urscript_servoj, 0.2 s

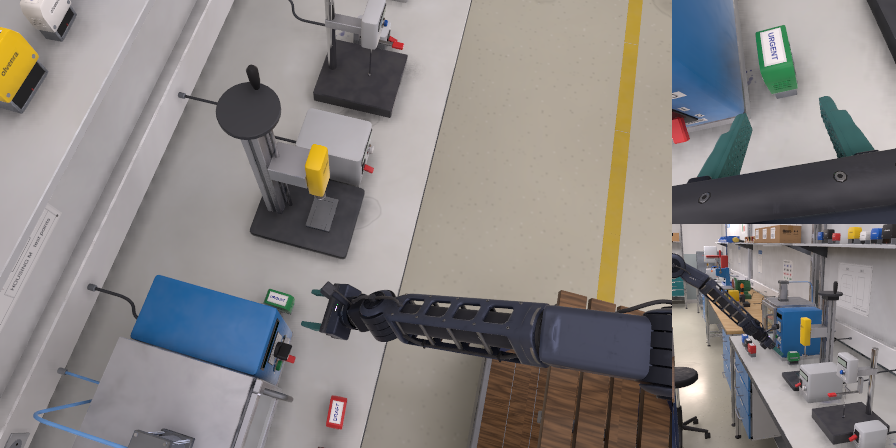R joints -102 42 -11 93 -56 -1 65, 75 854 82, 1 72 -70, 100 -2 0, 66. Camera -131 709 1241, 34 12 -93, 28 -96 -2
servoj([-1.7863, 0.7415, -0.1849, 1.6284, -0.9832, -0.0246, 1.1390])
rq_move(102)

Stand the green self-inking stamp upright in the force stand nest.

servoj([-1.9969, 0.8421, -0.5038, 1.6087, -0.7805, -0.2218, 1.1127])
rq_move(109)
